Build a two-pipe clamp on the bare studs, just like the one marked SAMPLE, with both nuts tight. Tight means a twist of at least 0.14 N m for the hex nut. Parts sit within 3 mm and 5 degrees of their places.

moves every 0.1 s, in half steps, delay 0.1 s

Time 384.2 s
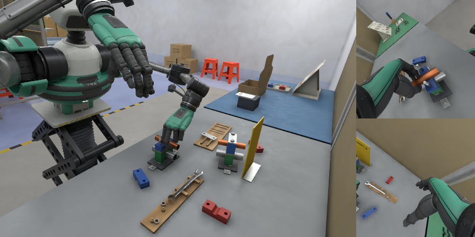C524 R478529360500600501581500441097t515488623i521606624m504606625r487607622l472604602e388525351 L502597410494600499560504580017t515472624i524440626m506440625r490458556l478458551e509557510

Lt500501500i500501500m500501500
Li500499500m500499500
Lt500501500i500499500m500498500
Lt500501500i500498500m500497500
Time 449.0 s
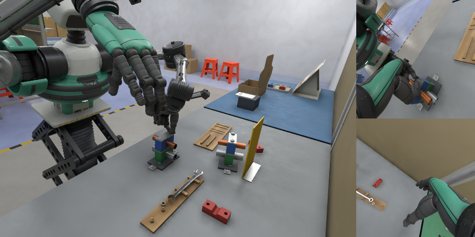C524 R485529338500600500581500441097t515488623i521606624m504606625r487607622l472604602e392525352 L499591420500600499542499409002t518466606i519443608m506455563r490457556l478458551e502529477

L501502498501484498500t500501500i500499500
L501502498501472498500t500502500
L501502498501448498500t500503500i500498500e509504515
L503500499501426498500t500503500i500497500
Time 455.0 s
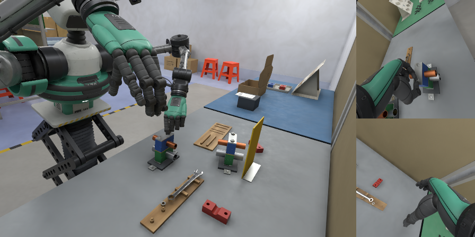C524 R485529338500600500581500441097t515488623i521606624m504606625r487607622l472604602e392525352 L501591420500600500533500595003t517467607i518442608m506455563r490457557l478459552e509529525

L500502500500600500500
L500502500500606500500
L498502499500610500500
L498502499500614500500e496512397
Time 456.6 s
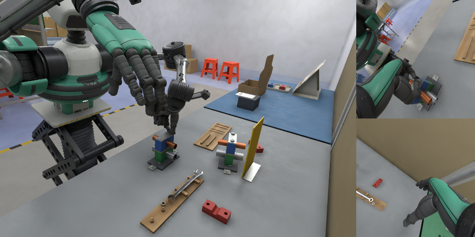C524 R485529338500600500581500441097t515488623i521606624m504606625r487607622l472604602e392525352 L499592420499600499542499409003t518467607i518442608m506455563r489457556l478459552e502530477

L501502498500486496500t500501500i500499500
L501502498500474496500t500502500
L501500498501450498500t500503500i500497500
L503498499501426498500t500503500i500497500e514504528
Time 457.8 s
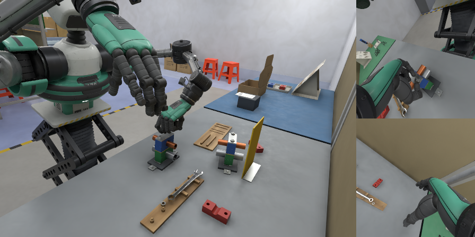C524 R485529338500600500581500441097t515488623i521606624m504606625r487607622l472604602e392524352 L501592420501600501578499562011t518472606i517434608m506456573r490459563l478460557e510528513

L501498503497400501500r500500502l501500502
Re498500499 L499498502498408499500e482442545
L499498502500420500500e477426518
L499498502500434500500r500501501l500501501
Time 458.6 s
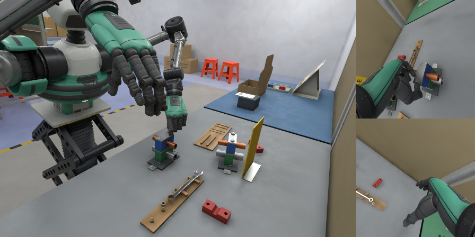C524 R485529338500600500581500441097t515488623i521606624m504606625r487607622l472604602e392524352 L501592421500600500478500597011t518472606i517434608m506457574r490460566l478461560e503506521

L500498500500428500500e520540496
L502498501498420499500
L502498501500404500500
L497498501500394500500
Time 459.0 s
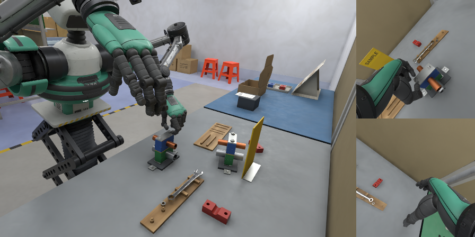C524 R485529338500600500581500441097t515488623i521606624m504606625r487607622l472604602e392525352 L501592421499600499425500566011t518472606i517434608m506457574r490460566l478461560e506511515

L496500500500390500500
L496502500502390501500e484492394
L496502500504390502500
L496500500504390500500e477506406
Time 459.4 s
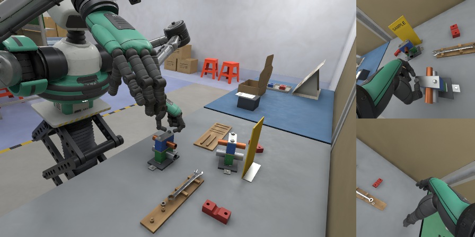C524 R485529338500600500581500441097t515488623i521606624m504606625r487607622l472604602e392525352 L500592421499600498400499490011t518472606i517434608m506457574r490460566l478461560e503511493

L496502500502390501500e474506418
L494500499502400501500
L494500499502416501500
L498500499502442501500
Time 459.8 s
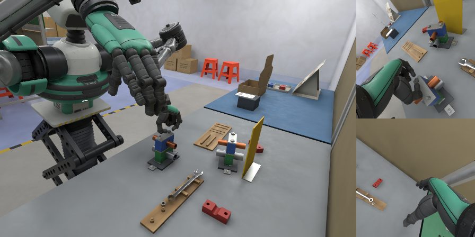C524 R485529338500600500581500441097t515488623i521606624m504606625r487607622l472604602e392525352 L499592421500600498433499426011t518472606i517434608m506457574r490460566l478461560e499514479

L500500500500474500500
hold
hold
hold
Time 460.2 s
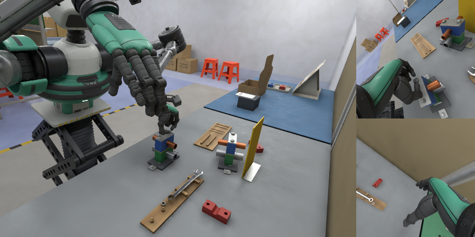C524 R485529338500600500581500441097t515488623i521606624m504606625r487607622l472604602e392525352 L499592421500600498442499418011t518472606i517434608m506457574r490460566l478461560e499515478

Lt500495500i501505500
L502500501502502501500
L502500501502504501500i501506500
L499500502500506500500i501506500
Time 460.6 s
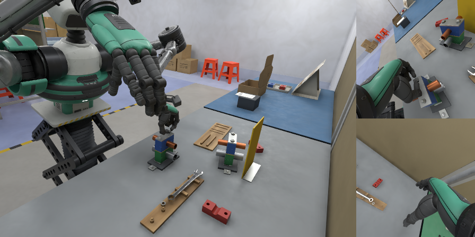C524 R485529338500600500581500441097t515488623i521606624m504606625r487607622l472604602e392525352 L500592421500600499441499419004t518467606i518439608m506457574r490460566l478461560e499515478

L499500502500512500500i500506500
L500498500500522500500t500501500i500501499
L500500500500540500500t500499498i500503497m500500499r500500499l501500499e502484516
L500500500500558500500t500498498i501504497m500500497r500500498l501499498
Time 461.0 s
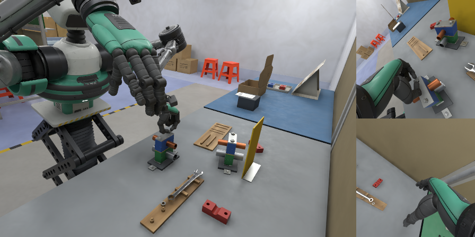C524 R485529338500600500581500441097t515488623i521606624m504606625r487607622l472604602e392525352 L500592421500600499431499428003t518467606i518442608m506456574r490460566l478461560e499515479

L500500500500578500500t500497499i501506498r500500497l501499498
L501498498499594502500t500496499i501506498m500500497r500500497l500500497e513476559
L503498499499604502500t500496498i501507497m500500497r500500497l500500498
L501500498498610499500t500495498i501508496m500500497r500500497l500500498e519488590
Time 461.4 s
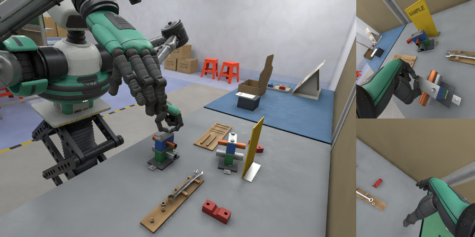C524 R485529338500600500581500441097t515488623i521606624m504606625r487607622l472604602e392525352 L500592421499600500402499482002t518466606i518442608m507456571r490460563l479461556e501510488

L500500500498612499500t500494497m500500497l501499498
L500500500500612500500t501493497i502509496m500500497r500499498l501499498e514506605
L500500500500610500500i502510495m500500497r500499498l500499498
L500500500500606500500t500492496r500499498e503518585
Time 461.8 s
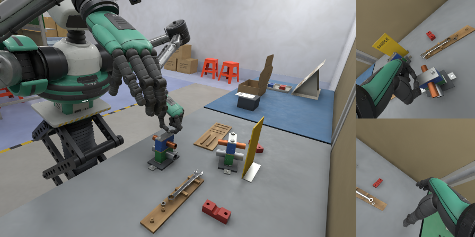C524 R485529338500600500581500441097t515488623i521606624m504606625r487607622l472604602e392525352 L501592421500600500428500569002t518466606i519443609m507456566r490459560l479459554e505510514

L500500500498592499500i502511494m500499498r500499498l500499498
L500500500500576500500
L500500500500568500500
L498500499499566502500t501491495m500500498r500499498l500500499e511542520
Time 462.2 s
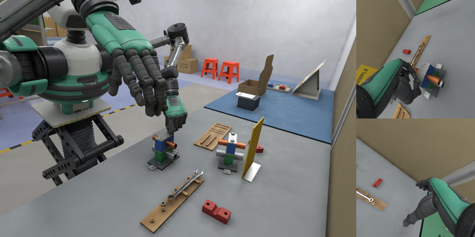C524 R485529338500600500581500441097t515488623i521606624m504606625r487607622l472604602e392525352 L501592420501600500476500597002t518466606i520443609m507455564r490459558l478458552e505513522

L500500500499564502500e520570520
L500500500499566502500e518580508
L500502500500570500500e517584492
L499502502500584500500
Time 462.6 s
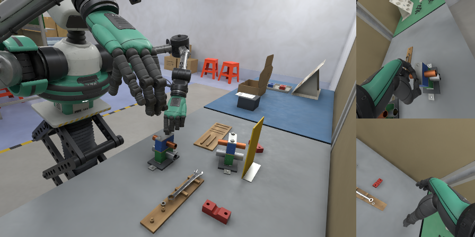C524 R485529338500600500581500441097t515488623i521606624m504606625r487607622l472604602e392525352 L501591420501600500525500597002t518466607i520443609m507455563r490458556l478459551e508525526

L499502502500598500500
L500502500500606500500
L500502500500610500500
L499502502500612500500
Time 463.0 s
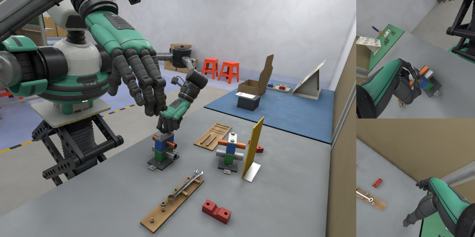C524 R485529338500600500581500441097t515488623i521606624m504606625r487607622l472604602e392525352 L500592419501600499583500555002t518466606i520443609m507455563r490458556l478459551e511537515

L499502502502614501500e489502389
L499502502503614499500e481486392
L499502502501612498500
L499502502501612498500e473486415
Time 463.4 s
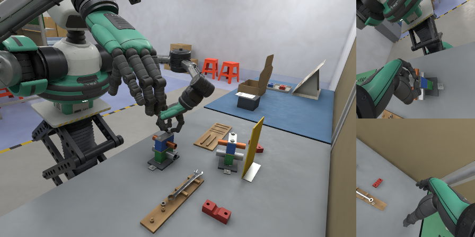C524 R485529338500600500581500441097t515488623i521606624m504606625r487607622l472604602e392525352 L499592420500600498593500464002t518466606i520443609m507455563r490458556l478459551e508538489

L499502502501610498500e471468428
L500502500502596496500e473460448
L500502500502574496500e479464464
L500502500501542498500
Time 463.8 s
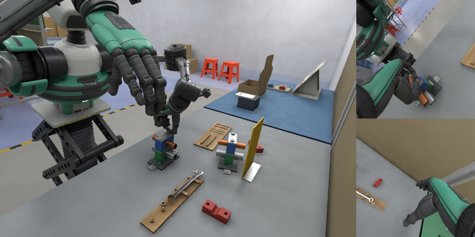C524 R485529338500600500581500441097t515488623i521606624m504606625r487607622l472604602e392525352 L499592420500600498553499415002t518466606i520443609m507455563r490458556l478459551e504533479

hold
L501502498501504498500
hold
hold
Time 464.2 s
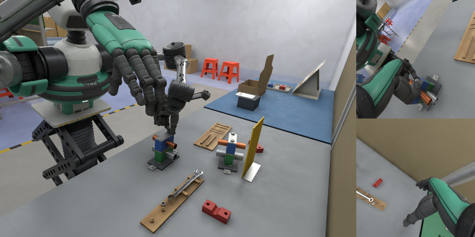C524 R485529338500600500581500441097t515488623i521606624m504606625r487607622l472604602e392525352 L499592420499600498541499409002t518466606i520443609m507455563r490458556l478459551e502530477

L501502498501496498500t501493497i501508495r500499500
L501502498501494498500t500498499i500503499r500499500
L501502498501486498500t500501500i500499500r500501500
L501500498501472498500t500502500r500501500
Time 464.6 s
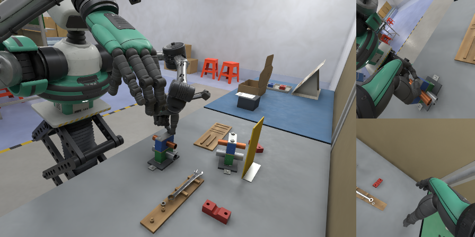C524 R485529338500600500581500441097t515488623i521606624m504606625r487607622l472604602e392525352 L499592420499600499544499410002t518466606i520443609m507455563r490457556l478459551e503530477

L502500496501448498500t500503500i500498500e507502514
L502500496501426498500t500503500i500497500
L503500499501408498500t500505500i499493500m500500502r500500501l500501501e521504551
L502500501500396500500t500503500i499492499m500501506r500502503l501502503
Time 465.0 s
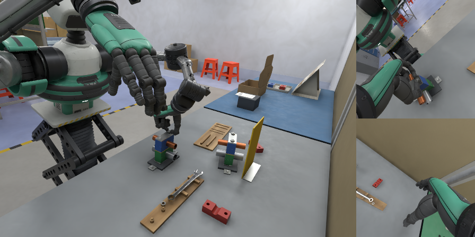C524 R485529338500600500581500441097t515488623i521606624m504606625r487607622l472604602e392525352 L499592420501600499584499446009t518470606i520438609m507455563r490458556l478459551e506532483

L504498500500392500500i498495499r500501506l501502505e526496584
L504498500500390500500t499500500i498499499m500500506
L504498502498390499500i499501500m500500506r500500503e517490602
L503498503497390501500r500500502l500500502
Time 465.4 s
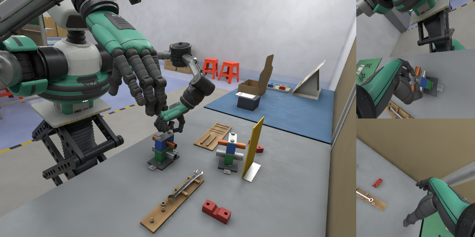C524 R485529338500600500581500441097t515488623i521606624m504606625r487607622l472604602e392525352 L500592419501600500599499515012t518472606i518434608m507456570r490459562l479461556e509531497

L503498503497390501500r500500502e500476597
L501498503500392500500r500500502l500500502
L499496502498402499500m500500501r500500502l500500502
Re498500499 L499498502498412499500e484448545
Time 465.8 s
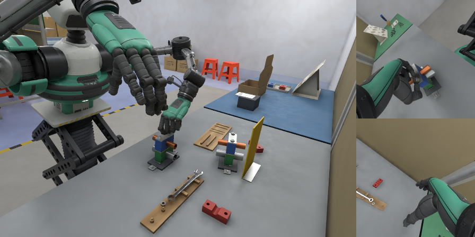C524 R485529338500600500581500441097t515488623i521606624m504606625r487607622l472604602e392525352 L501592420500600500550500587011t517472606i518434608m507457574r490459565l478461559e509525521

L499498502498420499500r500500501
L499500502500430500500
L499498502500438500500
L498498504500438500500e488468492
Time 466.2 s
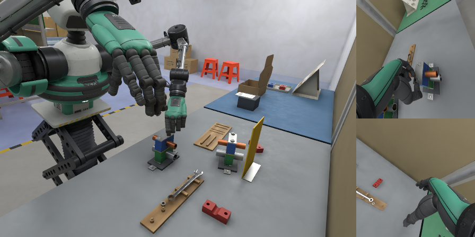C524 R485529338500600500581500441097t515488623i521606624m504606625r487607622l472604602e392525352 L501592420500600500504500600011t517472606i518434608m507457574r490459565l478461559e506514523

L499500502500434500500e504510500
L502500501500428500500e515536496
L502498501500422500500e514532478
L502498501500410500500
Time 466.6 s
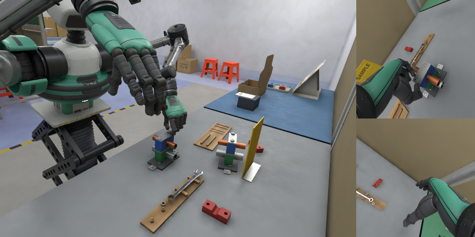C524 R485529338500600500581500441097t515488623i521606624m504606625r487607622l472604602e392525352 L501592421500600500448500586011t517472606i518434608m507457574r490459566l478461559e506515521

L500498500500398500500
L496500500500392500500e496486402
L496500500501390498500
L496500500503390499500e483496391
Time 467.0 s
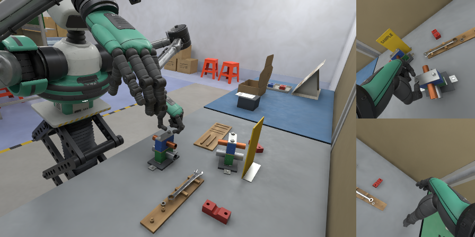C524 R485529338500600500581500441097t515488623i521606624m504606625r487607622l472604602e392524352 L500592421500600498403500524011t517472606i518434608m507457574r490459566l478461559e506514502

L496502500504390502500e475494399
L496500500502390501500
L496500500502392501500e479518425
L496500500504404502500e477506439
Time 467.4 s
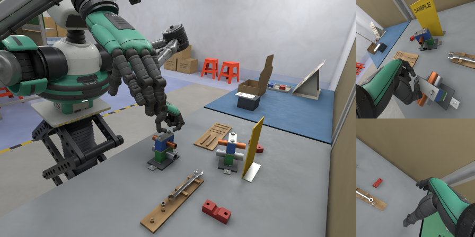C524 R485529338500600500581500441097t515488623i521606624m504606625r487607622l472604602e392524352 L500592421500600498416499445011t517472606i518434608m507457574r490459566l478461559e502515484

L496500500502424501500e479498455
L496498498500456500500
L498500499500484500500
hold
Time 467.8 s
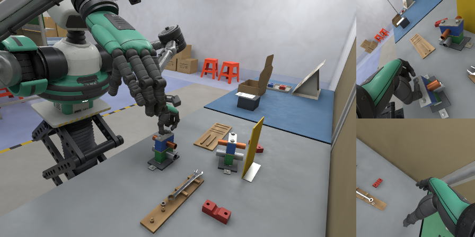C524 R485529338500600500581500441097t515488623i521606624m504606625r487607622l472604602e392525352 L499592421500600499442499418011t517472606i518434608m507457574r490459566l478461559e499515478

hold
L501500503t500498500i500502500
L501500503502502501500t500495500i500505500
L501498503502504501500i500505500
L499498502500506500500i500505500
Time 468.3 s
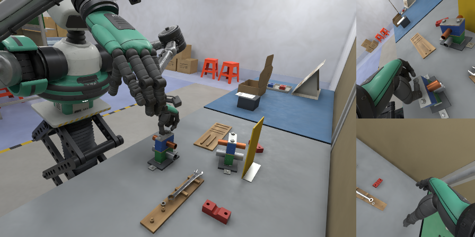C524 R485529338500600500581500441097t515488623i521606624m504606625r487607622l472604602e392525352 L500592421500600500441500419007t517469606i518438608m507457574r490459566l478461559e499515478

L500498500500512500500t500498500i500505500
L500500500500522500500i500505500
L500500500500540500500t501498500i501505500e502484516
L500500500500558500500t500501500i500501499
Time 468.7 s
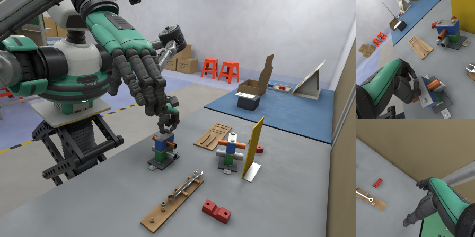C524 R485529338500600500581500441097t515488623i521606624m504606625r487607622l472604602e392525352 L500592421500600500431500428002t517466606i518442608m507457574r490459566l478461559e499513480

L502500501499578502500t500498498i501504497m500500499
L502500501499594502500t500497498m500500497r500500498l501500498e513476559
L502500501498602499500i501505498r500500497
L503500499498606499500t501496498m500500497l501500497e518486587
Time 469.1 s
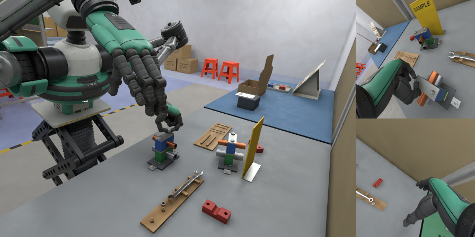C524 R485529338500600500581500441097t515488623i521606624m504606625r487607622l472604602e392524352 L500592421499600500402499482002t517466606i519443608m507456572r490459564l479461558e502509492

L501500498500608500500i501506498m500500497r500500497
L501500498500606500500t501495497i501506497m500500497l500499498e515506599
L500500500500604500500t501494497i501507497m500500497r499500497l500499498
L500500500500602500500e513540593
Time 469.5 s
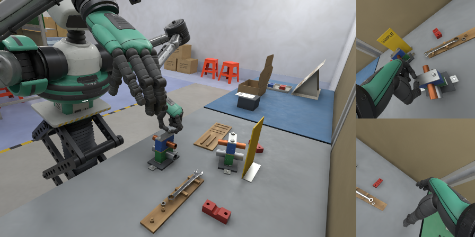C524 R485529338500600500581500441097t515488623i521606624m504606625r487607622l472604602e392524352 L501592421500600500413500550002t517466606i519443608m507456569r491460561l479461556e505509508

L500500500500592500500t501493496i501508496m500500497r500499498l500499498
L497502501499580502500t501492496i502509495r500499498
L497502501499574502500
L496502498500572500500t500492496i502511494m500499498r500499498l500499498
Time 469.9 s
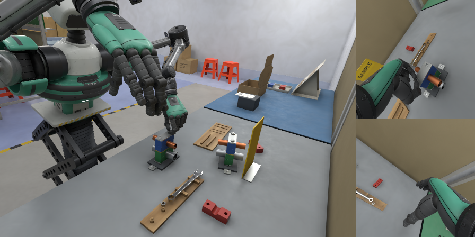C524 R485529338500600500581500441097t515488623i521606624m504606625r487607622l472604602e392524352 L501592421501600500466500594002t518466606i518442609m507456566r490459559l479459553e506515523

L496502498500570500500e515552511
L498502499499568502500e517580510
L500502500501578503500m500499499r499499499e518588495
L500502500502588501500
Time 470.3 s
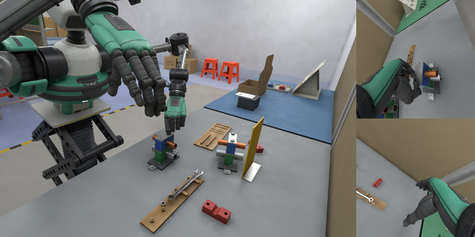C524 R485529338500600500581500441097t515488623i521606624m504606625r487607622l472604602e392525352 L501592420502600499518501598002t519466606i518442609m507455564r490458557l478458551e508525526

L497504501502596501500
L497504501501604503500
L495504502501608503500
L496504505502610501500e497514404
